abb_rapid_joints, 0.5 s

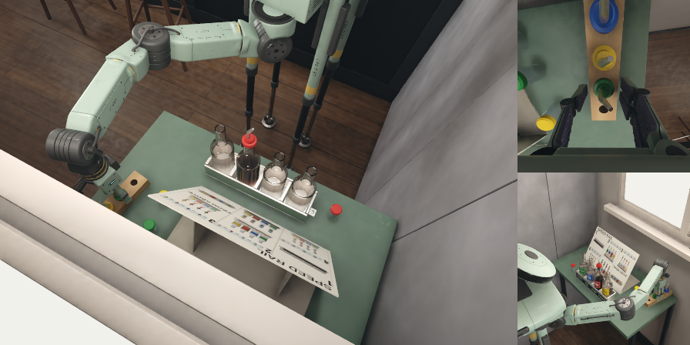R joints 41 100 -87 64 -82 97 25, 856 -101 59, 0 0 -100, -3 -100 0, 54. Torso joints 573. Base. Camera 932 362 847, -40 -20 -90, -54 84 5
MoveAbsJ [41.5,100.3,-87.3,63.9,-82.0,97.1,24.7], vmax, fine, tool0;
g_MoveTo 54.2;
Set_torso [573.1];
Set_base [0.0,0.0,0.0];

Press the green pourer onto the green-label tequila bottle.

MoveAbsJ [41.8,99.6,-87.5,64.4,-82.2,96.3,24.8], vmax, fine, tool0;
g_MoveTo 0.0;
Set_base [-0.2,-0.1,0.0];
